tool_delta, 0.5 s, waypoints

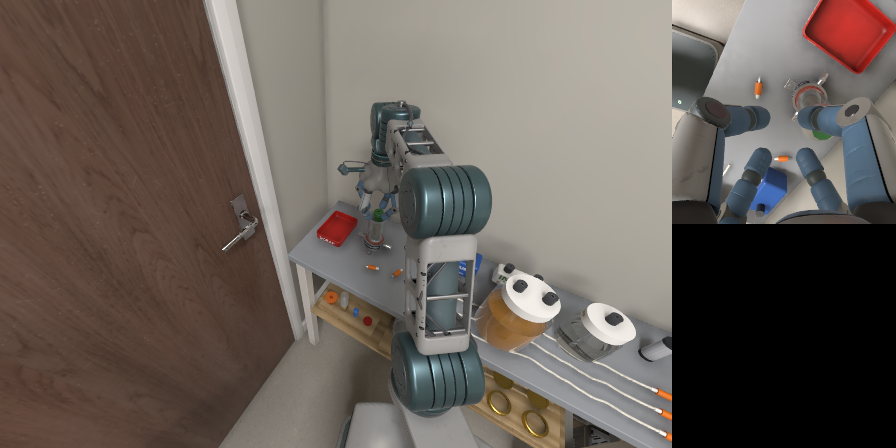R 114 510 565, 0 100 0, 70 0 71, 44, tips 0 -32 157, 31 0 158, 0 31 158, -31 0 158. Base. Camera 723, 0 71 70, 100 0 0

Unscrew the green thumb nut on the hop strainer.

R500500500500500500501t500500500i500500500m500500500r500500500 B553500500
